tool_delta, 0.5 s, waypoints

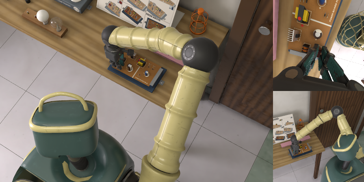R -159 1492 824, 1 100 0, -51 0 -86, 11. Camera 2360, -4 91 42, 100 5 0

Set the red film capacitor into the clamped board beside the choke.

R500498506500500501489
